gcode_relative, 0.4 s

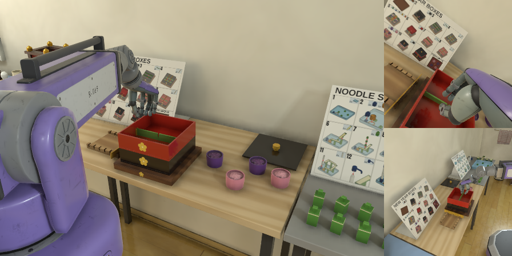R 621 217 190, -2 8 -100, 100 -5 -3, 14, tips 15 33 122, 21 62 123, 4 62 123, -13 63 119, -28 65 108. Base. Camera -148 -381 619, 79 42 -45, 47 -88 0

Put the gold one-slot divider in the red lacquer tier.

G91 G1 X-10.5 Y20.8 Z12.8 A-0.8 B-0.3 C-16.2 S14.0
